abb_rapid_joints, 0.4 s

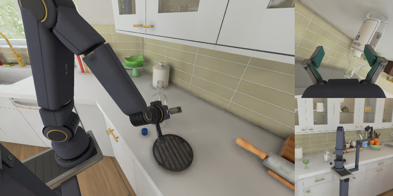R joints 28 12 -16 139 -80 -51 1, 487 -120 160, 81 24 -53, -52 70 -48, 96. Camera 164 -389 512, 50 66 -56, 80 -61 0
MoveAbsJ [27.5,12.0,-16.2,139.4,-79.9,-51.1,0.5], vmax, fine, tool0;
g_MoveTo 96.0;

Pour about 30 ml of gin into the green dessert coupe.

MoveAbsJ [34.1,20.9,-16.1,139.8,-88.2,-70.6,12.6], vmax, fine, tool0;
